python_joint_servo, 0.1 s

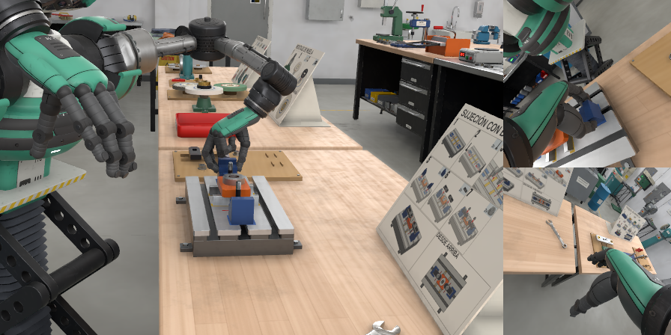R joints 116 90 -76 112 -92 83 -158, 468 -400 258, 0 1 -100, 100 0 0, 96, tips 15 -12 123, 21 106 124, 4 106 125, -13 107 122, -28 104 102. L joints 122 65 -118 109 131 -92 -111, 367 240 74, 0 -1 -100, 86 50 0, 34, tips 14 -22 124, 23 -70 125, 6 -71 125, -10 -42 56, -22 -42 51. Torso joints 201. Base. Camera 880 -943 437, -34 90 -27, 93 37 4
right.servo_j([2.016, 1.562, -1.323, 1.947, -1.614, 1.449, -2.753])
right.gripper.move(0.096)
right.move_thumb(0.015, -0.012, 0.123)
right.move_index(0.021, 0.106, 0.124)
right.move_middle(0.004, 0.106, 0.125)
right.move_ring(-0.013, 0.107, 0.122)
right.move_little(-0.028, 0.104, 0.102)
left.servo_j([2.131, 1.131, -2.055, 1.909, 2.289, -1.605, -1.935])
left.gripper.move(0.034)
left.move_thumb(0.014, -0.022, 0.124)
left.move_index(0.023, -0.070, 0.125)
left.move_middle(0.006, -0.071, 0.125)
left.move_ring(-0.010, -0.042, 0.056)
left.move_little(-0.022, -0.042, 0.051)
torso.move(0.201)
base.move(0.000, 0.000, 0.000)

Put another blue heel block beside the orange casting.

right.servo_j([2.016, 1.564, -1.323, 1.948, -1.614, 1.449, -2.754])
left.servo_j([2.128, 1.131, -2.055, 1.908, 2.286, -1.602, -1.936])
left.gripper.move(0.019)
left.move_thumb(0.019, -0.058, 0.111)
left.move_index(0.021, -0.051, 0.120)
left.move_middle(0.006, -0.052, 0.118)
left.move_ring(-0.011, -0.042, 0.056)
left.move_little(-0.021, -0.042, 0.051)
